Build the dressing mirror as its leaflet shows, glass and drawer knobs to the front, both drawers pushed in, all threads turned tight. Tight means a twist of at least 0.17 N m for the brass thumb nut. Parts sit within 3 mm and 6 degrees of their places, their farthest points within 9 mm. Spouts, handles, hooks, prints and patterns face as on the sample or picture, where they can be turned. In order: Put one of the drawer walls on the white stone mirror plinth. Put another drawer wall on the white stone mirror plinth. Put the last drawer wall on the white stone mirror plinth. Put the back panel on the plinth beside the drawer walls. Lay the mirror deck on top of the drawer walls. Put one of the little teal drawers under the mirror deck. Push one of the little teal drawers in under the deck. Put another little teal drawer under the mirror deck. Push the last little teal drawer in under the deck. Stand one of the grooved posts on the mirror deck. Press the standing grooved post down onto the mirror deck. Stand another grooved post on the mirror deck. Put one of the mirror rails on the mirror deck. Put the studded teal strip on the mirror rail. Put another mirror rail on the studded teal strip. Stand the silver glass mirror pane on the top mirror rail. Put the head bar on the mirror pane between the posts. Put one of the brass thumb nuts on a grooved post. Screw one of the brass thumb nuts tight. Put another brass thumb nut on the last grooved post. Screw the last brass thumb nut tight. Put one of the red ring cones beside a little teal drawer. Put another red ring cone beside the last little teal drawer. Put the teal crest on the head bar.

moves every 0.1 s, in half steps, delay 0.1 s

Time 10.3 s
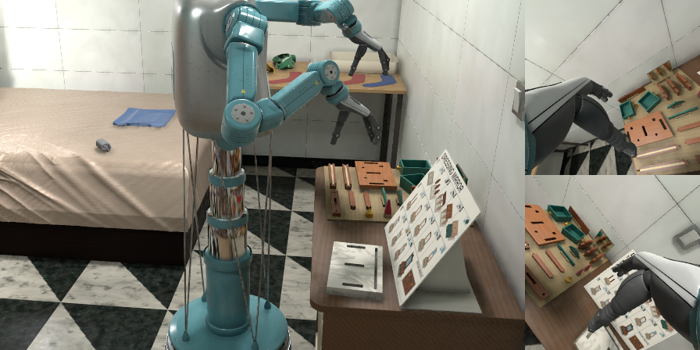C523 R568640645500600500599500517096t515488623i521606624m504606625e489615598 L590610727500600500401500483096t515512623i521394624m504394625e545571793

hold
B500500498
B500499492
B500499484
B499498476
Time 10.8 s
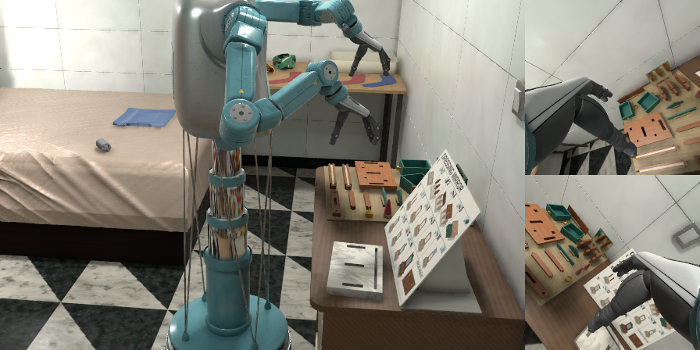C523 R567640643500600500599500515096t515488623i521606624m504606625e488615598 L590610725500600500401500485096t515512623i521394624m504394625e546571792

B499497468
B499497461
B499496454
B499496448
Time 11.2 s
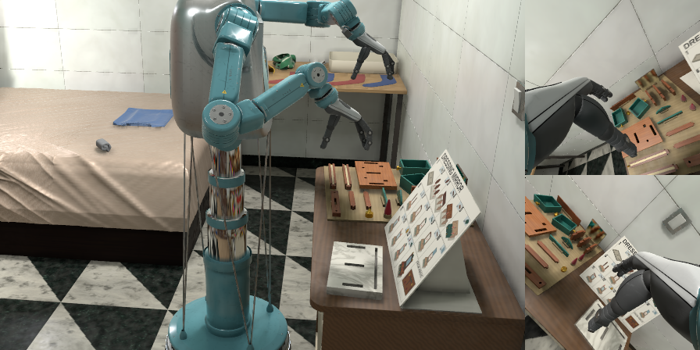C523 R557640631500600500600500503096t515488623i521606624m504606625e472615595 L590610709500600500400500497096t515512623i521394624m504394625e555571780

B499495442
B499495436
B498494431
B498494427
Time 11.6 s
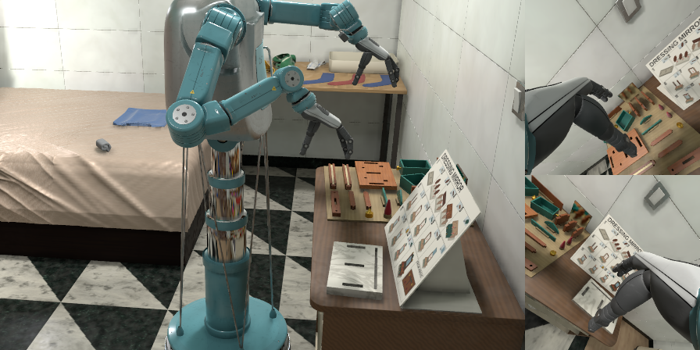C523 R542640616500600500599500487096t515488623i521606624m504606625e456615595 L588610688500600500401500514096t515512623i521394624m504394625e563571767

B498494424
B498494421
B498493419
B498493418
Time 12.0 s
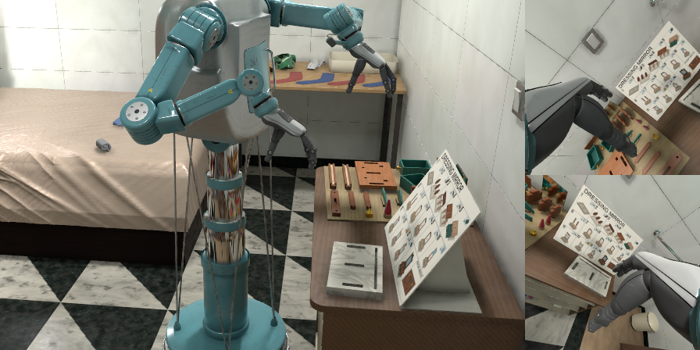C523 R517640601500600500593500464096t515488623i521606624m504606625e429615600 L578610659500600500407500537096t515512623i521394624m504394625e573571742

B498493418
B498493418
B498494420
B498494422
